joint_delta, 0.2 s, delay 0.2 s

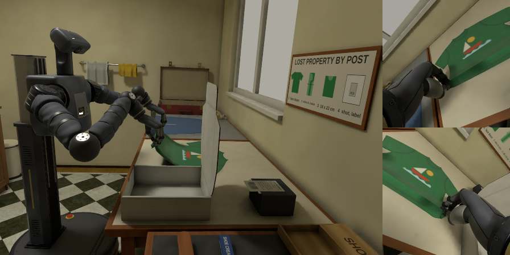R joints 62 40 -57 128 42 -100 64, 490 -122 112, 6 0 -100, 100 7 6, 0, tips 14 50 120, 26 55 125, 3 57 125, -12 50 122, -27 52 109. L joints 59 47 -54 134 42 -103 70, 469 174 113, 6 1 -100, -100 -7 -6, 0, tips 13 -46 121, 17 -60 125, 4 -57 124, -13 -53 121, -28 -55 109. Torso joints 552. Base. Camera 645 -1187 442, 1 97 -23, 100 1 5

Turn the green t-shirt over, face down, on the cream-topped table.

R558485525480549471492500t506525484i493480491m501488494r500500500l500500500 L575494509480561478494500t507472483i502521491m501509496r500500500l500500500 B500500500
